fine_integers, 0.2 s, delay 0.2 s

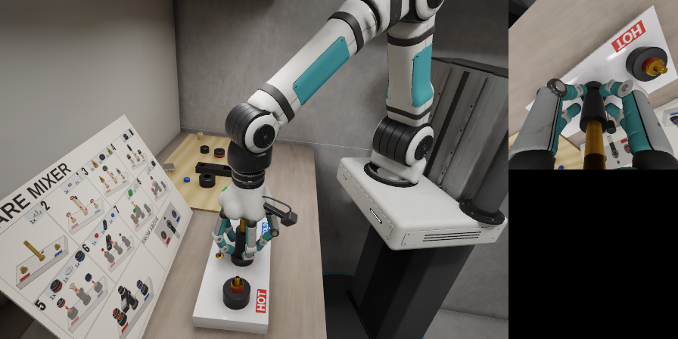R 499 197 72, 0 0 -100, 97 -24 0, 43, tips 0 -29 146, 27 -9 146, 17 24 146, -17 24 146, -28 -9 146. Base. Camera 577 654 501, -17 -86 -48, -99 15 7
49854,19729,7211,24719,19371,37,4284,0,-2907,14626,2747,-868,14626,1737,2428,14607,-1724,2374,14616,-2799,-883,14613,0,0,0

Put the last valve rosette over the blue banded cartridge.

49900,19746,11109,24718,19370,34,4342,0,-2877,14616,2805,-896,14627,1770,2406,14625,-1728,2370,14617,-2802,-892,14616,1,-13,0
